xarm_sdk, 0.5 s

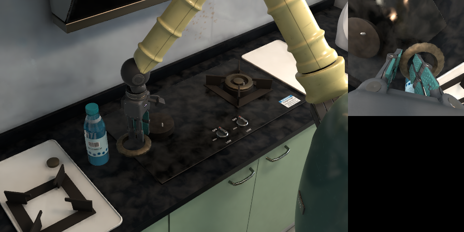R 637 -354 96, 0 0 -100, 37 93 0, 30. Base. Camera 530 749 1040, 0 -78 -62, -100 0 0
arm.set_servo_cartesian([637.4, -354.2, 95.9, 179.9, 0.0, 158.3])
arm.set_gripper_position(231)
base.move(0.0, 0.0, 0.0)

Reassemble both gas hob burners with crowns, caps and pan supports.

arm.set_servo_cartesian([612.8, -462.2, 85.5, 180.0, 0.1, 158.2])
arm.set_gripper_position(128)
base.move(0.3, 0.0, 0.0)
